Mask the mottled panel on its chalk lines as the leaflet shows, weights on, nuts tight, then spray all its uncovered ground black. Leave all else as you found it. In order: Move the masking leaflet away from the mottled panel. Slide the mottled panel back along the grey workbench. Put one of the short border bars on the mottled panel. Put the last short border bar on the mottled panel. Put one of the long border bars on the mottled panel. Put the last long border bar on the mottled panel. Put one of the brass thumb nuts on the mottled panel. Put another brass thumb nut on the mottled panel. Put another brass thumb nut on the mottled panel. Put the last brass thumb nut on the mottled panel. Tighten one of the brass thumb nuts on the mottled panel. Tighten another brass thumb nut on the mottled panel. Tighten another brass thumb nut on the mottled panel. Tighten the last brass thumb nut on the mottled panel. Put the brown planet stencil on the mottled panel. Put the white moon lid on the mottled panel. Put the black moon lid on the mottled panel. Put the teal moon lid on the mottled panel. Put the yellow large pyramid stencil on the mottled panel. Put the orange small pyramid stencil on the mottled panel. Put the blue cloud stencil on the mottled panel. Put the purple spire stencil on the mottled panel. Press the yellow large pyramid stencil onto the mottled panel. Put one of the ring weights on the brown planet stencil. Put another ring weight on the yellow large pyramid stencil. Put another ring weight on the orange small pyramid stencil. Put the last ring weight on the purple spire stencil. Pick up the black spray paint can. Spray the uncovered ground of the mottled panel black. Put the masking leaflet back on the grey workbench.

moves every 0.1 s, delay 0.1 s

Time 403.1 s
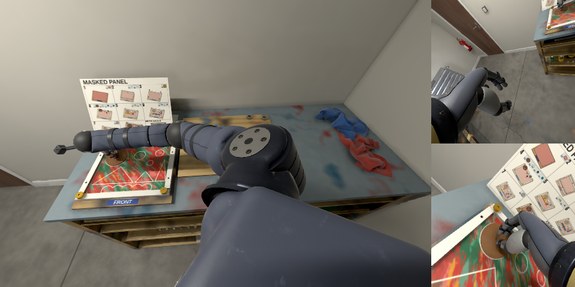C549 R380644360500600501468499595008t516534624i523557625m506558625r490543557l478542552e469591340 L375563153500600500572500431034t515478624i524428626m506429625r490460566l478461560e457541101 E434549

hold
hold
hold
hold
hold
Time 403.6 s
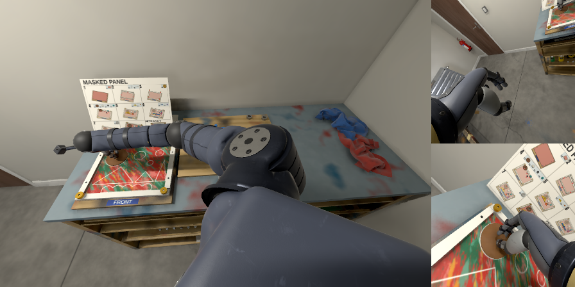C549 R380644360500600501468499595008t515534624i523557626m507558625r490543556l478542551e469591340 L375563153500600500572500431034t515478624i524428626m506429625r490460566l478461560e457541101 E434549

hold
hold
hold
hold
hold
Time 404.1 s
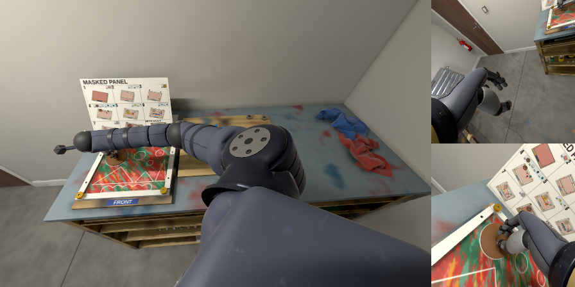C549 R380644360500600501468499595008t515534624i523557626m507558625r490543556l478542551e469591340 L375563153500600500572500431034t515478624i524428626m506429625r490460566l478461560e457541101 E434549

hold
hold
hold
hold
hold
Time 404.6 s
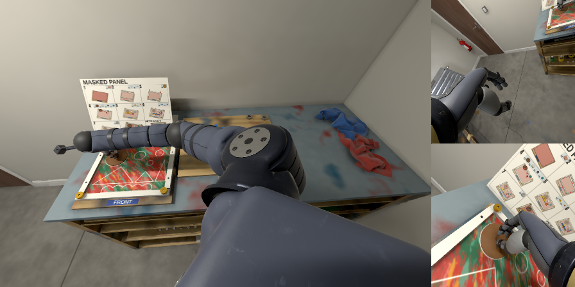C549 R380644360500600501468499595008t515534624i523557626m507558625r490543556l478542551e469591340 L375563153500600500572500431034t515478624i524428626m506429625r490460566l478461560e457541101 E434549

hold
hold
hold
hold
Rt500506498i500497499m500497499
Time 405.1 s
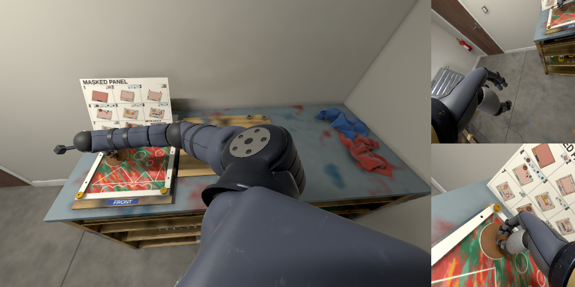C549 R380644360500600501468499595008t515534624i523557626m507558625r490543556l478542551e469591340 L375563153500600500572500431034t515478624i524428626m506429625r490460566l478461560e457541101 E434549

Rt500501500i500499500m500499500
Rt500499500i500501500m500501500
Rt500498500i499503500m500503500
Rt500497500i500504500m500504500
Rt500494500i500509500m500506500r500499501l500499501
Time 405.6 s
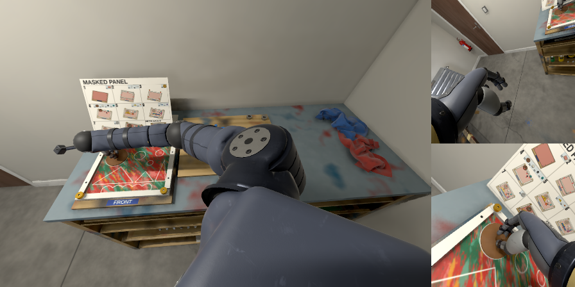C549 R380644360500600501468499595011t515533625i524558626m507560625r490543556l478542551e469591340 L375563153500600500572500431034t515478624i524428626m506429625r490460566l478461560e457541101 E434549

Rt500493500i500509500m500507500r500499504l500500503
Rt500495500l500499503
Rt500498500i500502500r500499507l501497504
Rl501498505
R500495500r500499505l501500503
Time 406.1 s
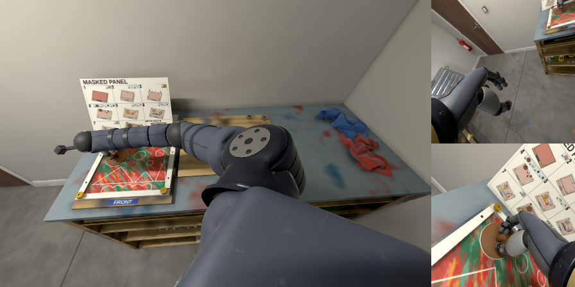C549 R380644360500600500468499595027t515526625i523568626m507568625r490541561l478540555e469591340 L375563153500600500572500431034t515478624i524428626m506429625r490460566l478461560e457541101 E434549

R500483500r500500502l500501503
R505472501500497500500t500494500i500506500m500506500r500500501e507489513
R518465501500490500500t500486500i500514500m500514500e524487525
R532468501499482499500t500482500i500518500m500518500
R542480502499476499500
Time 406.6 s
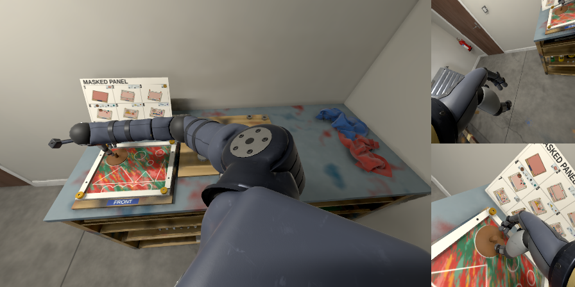C549 R383633360499600501462499592039t515520625i524574626m507574626r490541566l478540559e474587346 L375563153500600500572500431034t515478624i524428626m506429625r490460566l478461560e458541101 E434549

R547492502499472500500l501499500
R548498501499471500500
R548500500500471500500
R548500500500471500500
R548500501499471499500
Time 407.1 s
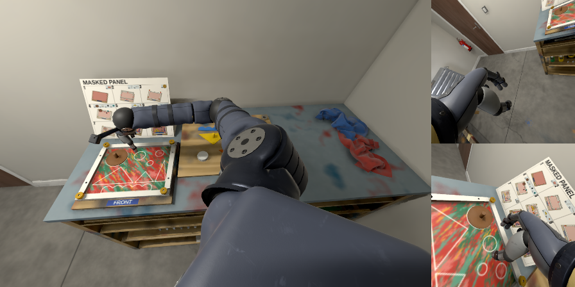C549 R407628360500600501422499562065t515507625i524587626m507587625r490541566l479539559e506581361 L375563153500600500572500431034t515478624i524428626m506429625r490460566l478461560e457541101 E434549

R548500501499471499500
R549501501499471500500
R549501501499471500500
R548501501499472500500
R545500502499473500500
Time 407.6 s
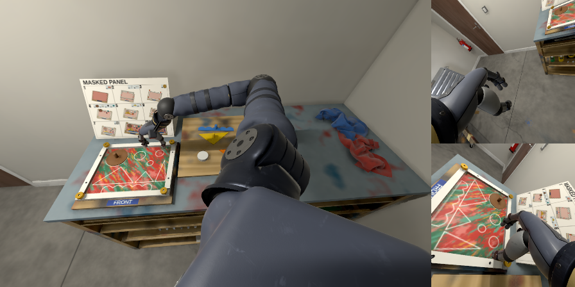C549 R434628361500600501401500513065t515507625i524587626m507587625r490541566l479539559e536563364 L375563153500600500572500431034t515478624i524428626m506429625r490460566l478461560e457541101 E434549

R544500502499474500500
R543500502499474500500
R543500503500474499500
R545501503500473499500e515482492
R547502502499472500500e514488492
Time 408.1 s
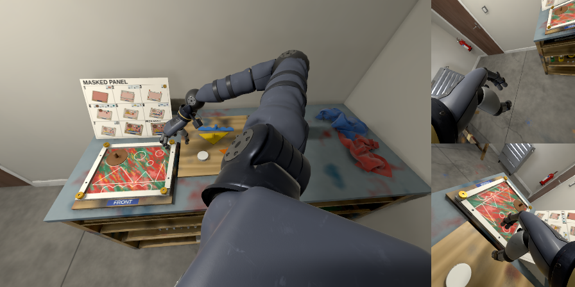C549 R458628362501600501407501464065t515507625i524587626m507587625r490541566l479539559e549546360 L375563153500600500572500431034t515478624i524428626m506429625r490460566l478461560e457541101 E434549

R546507502499473501500
R542514501499474500500
R530520501500482499500
R515522501500490499500
R506515501
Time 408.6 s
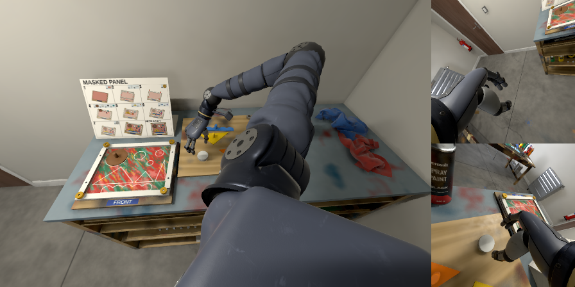C549 R480633362500600501433500426065t515507625i524587626m507587625r490541566l479539559e554541358 L375563153500600500572500431034t515478624i524428626m506429625r490460566l478461560e457541101 E434549

R502506500
R501501500500500500500
hold
hold
hold
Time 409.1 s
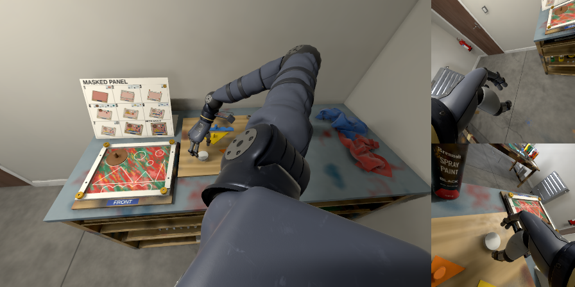C549 R482637362500600500436500424065t515507625i524587626m507587625r490541566l479539559e553543358 L375563153500600500572500431034t515478624i524428626m506429625r490460566l478461560e457541101 E434549

hold
hold
R500508500
R500517499
R500521499
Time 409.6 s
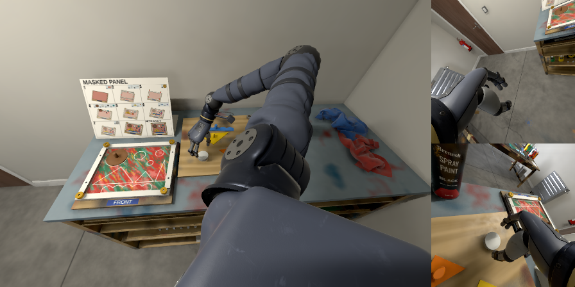C549 R482638363500600500435500424065t515507625i524587626m507587625r490541566l479539559e553544359 L375563153500600500572500431034t515478624i524428626m506429625r490460566l478461560e457541101 E434549

R500520499t500503500i500498500m500497500
R500517500i500501500m500498500
R501512500t500508500i500498500m500496500r500500498l500501498
R501506499t500501500i500501500m500499500r500500501l500500501
R500502499t500504500i500498500m500497500r500500499l500501500
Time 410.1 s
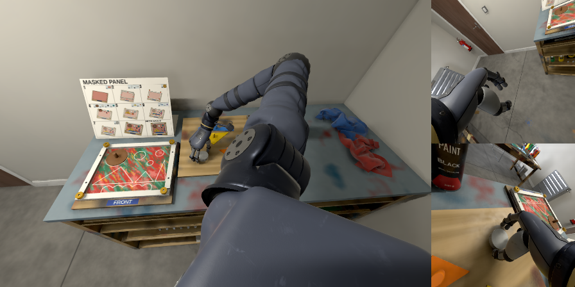C549 R482648362500600500435500424060t515510625i524586626m507585625r490540565l479539559e549549360 L375563153500600500572500431034t515478624i524428626m506429625r490460566l478461560e457541101 E434549

Rt500497500m500501500r500500501l500500501
Rt500503500m500496500
Rt500504500i500497500m500495500
Rt500504500
Rt500504500i500496500m500495500
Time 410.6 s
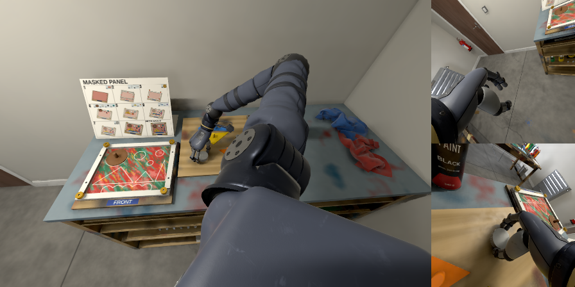C549 R482648362500600500435500424054t515513625i524584626m507580626r490540566l478539559e549549360 L375563153500600500572500431034t515478624i524428626m506429625r490460566l478461560e457541101 E434549

Rt500499500i500496500m500499500
Ri500496500
Ri500495500
Ri500494500
Ri500494500
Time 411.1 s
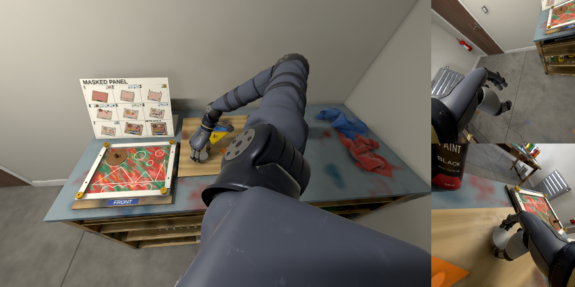C549 R482648362500600500435500424050t515513625i524578626m507579626r490540566l478539559e549549360 L375563153500600500572500431034t515478624i524428626m506429625r490460566l478461560e457541101 E434549

Rt500504499i500498499m500498499
Rt500509499i500498499m500496499r500500498l501500499
Rt501513499i499496499m500495499r500500497l501500497
Rt501511499
Ri499493499m500494499r500500497l501500497
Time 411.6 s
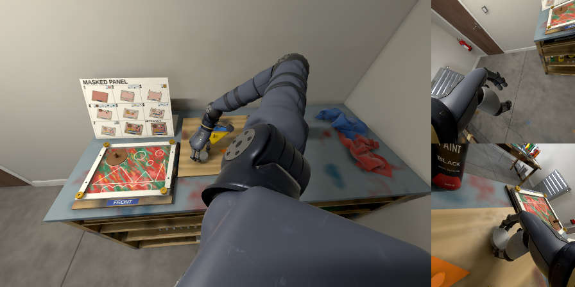C549 R482648362500600500435500424047t515514624i524576625m507577625r490540564l479539558e549549360 L375563153500600500572500431034t515478624i524428626m506429625r490460566l478461560e457541101 E434549

Rr500500497
Rl500500498
Rr500500497l500500498
hold
Rm500495499r500501497l500501498
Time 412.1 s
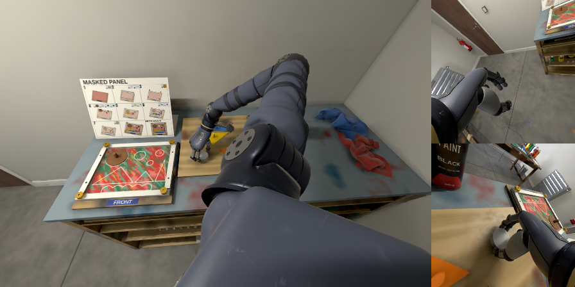C549 R482648362500600500435500424047t515514624i524576625m507576625r490540560l479539554e549549360 L375563153500600500572500431034t515478624i524428626m506429625r490460566l478461560e457541101 E434549

hold
hold
Rr500501499l500501499
hold
hold
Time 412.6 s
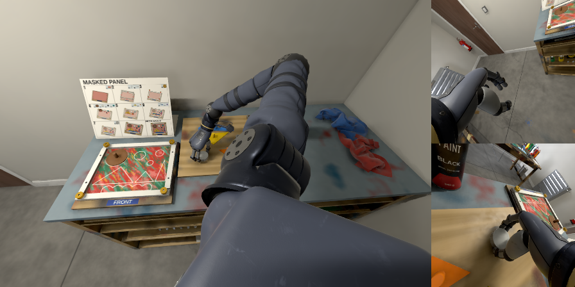C549 R482648362500600500435500424047t515514624i524576625m507576625r490541557l478541552e549549360 L375563153500600500572500431034t515478624i524428626m506429625r490460566l478461560e457541101 E434549

Rr499501499l500501499
hold
hold
hold
hold
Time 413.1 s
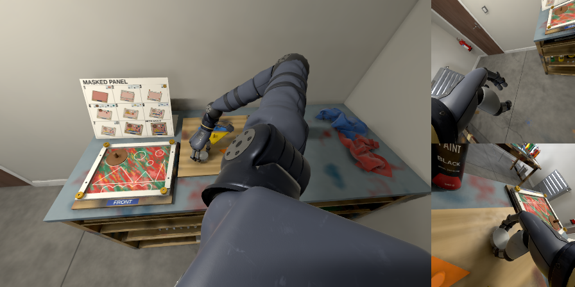C549 R482648362500600500435500424047t515514624i524576625m507576625r490542556l478542551e549549360 L375563153500600500572500431034t515478624i524428626m506429625r490460566l478461560e457541101 E434549

hold
hold
hold
hold
hold
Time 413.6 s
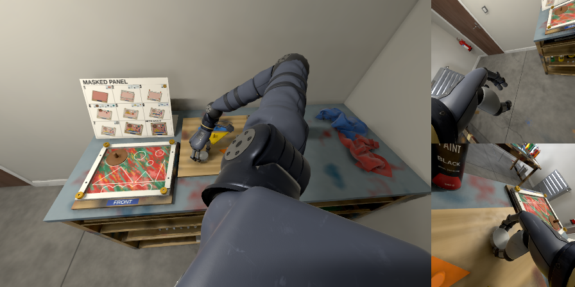C549 R482648362500600500435500424047t515514624i524576625m507576625r490542556l478542551e549549360 L375563153500600500572500431034t515478624i524428626m506429625r490460566l478461560e457541101 E434549

hold
hold
hold
hold
hold
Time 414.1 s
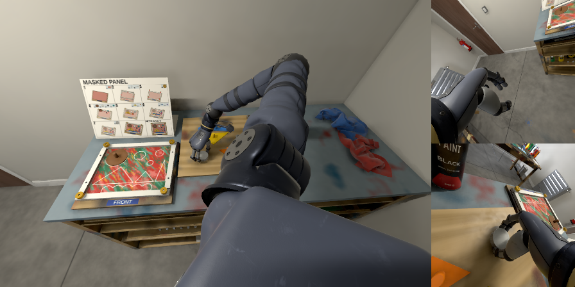C549 R482648362500600500435500424047t515514624i524576625m507576625r490542556l478542551e549549360 L375563153500600500572500431034t515478624i524428626m506429625r490460566l478461560e457541101 E434549

R500488500
R499474500
R496460500
R489453500500501500500
R471463500499503500500
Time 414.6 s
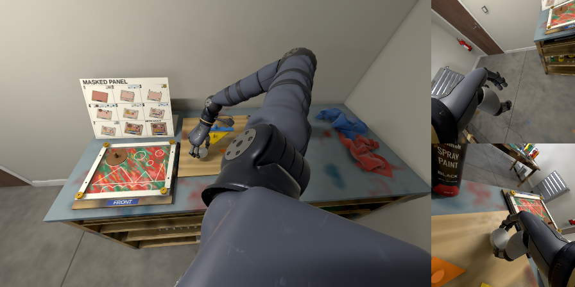C549 R481638362500600500435500424047t515514624i524576625m507576625r490542556l478542551e552544358 L375563153500600500572500431034t515478624i524428626m506429625r490460566l478461560e457541101 E434549

R453479501499505500500
R442491502500506500500
R437498502500507500500
R437500501500507500500
R437500500500507500500
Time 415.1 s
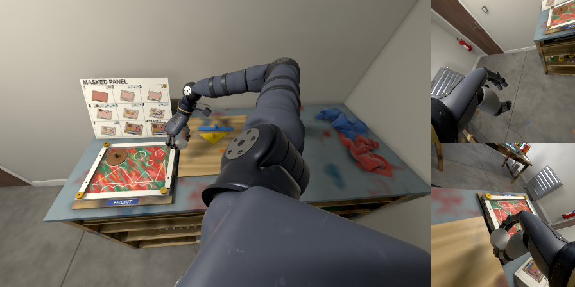C549 R456627362500600500429500430047t515514624i524576625m507576625r490542556l478542551e543554363 L375563153500600500572500431034t515478624i524428626m506429625r490460566l478461560e457541101 E434549

R437499500500507501500
R437500500501507501500e449526502
R437502501501506500500e446519499
R440505501501506500500
R452518500501505501500
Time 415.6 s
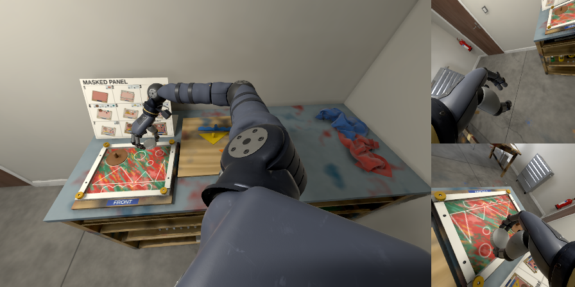C549 R421627363501600499420500440047t515514624i524576625m507576625r490542556l478542551e515571365 L375563153500600500572500431034t515478624i524428626m506429625r490460566l478461560e457541101 E434549

R467532500501504501500
R484534501
R497527501
R502515501
hold
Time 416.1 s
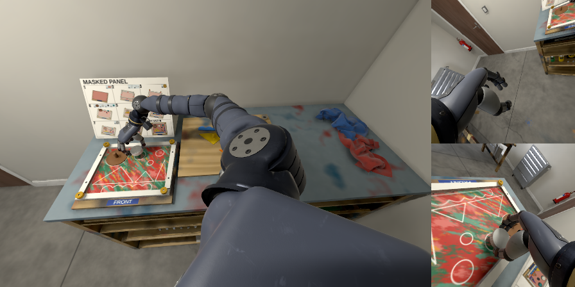C549 R406640363500600500417500445047t515514624i524576625m507576625r490542556l478542551e499579361 L375563153500600500572500431034t515478624i524428626m506429625r490460566l478461560e457541101 E434549

hold
hold
hold
R500500500
hold
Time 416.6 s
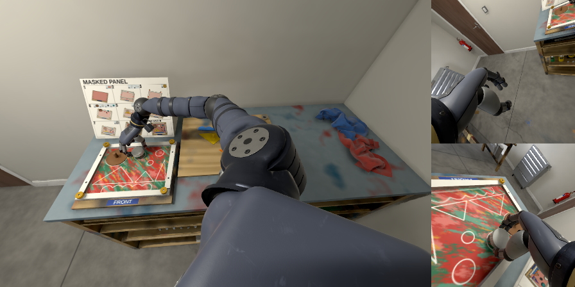C549 R406641363500600500417500444047t515514624i524576625m507576625r490542556l478542551e500580361 L375563153500600500572500431034t515478624i524428626m506429625r490460566l478461560e457541101 E434549

hold
R500504500
R499510500
R499513501
R500512501
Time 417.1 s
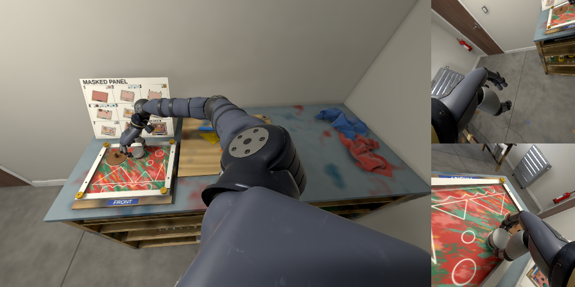C549 R406643363500600500417500444047t515514624i524576625m507576625r490542556l478542551e499581360 L375563153500600500572500431034t515478624i524428626m506429625r490460566l478461560e457541101 E434549

R501507500
hold
R500501500
hold
hold
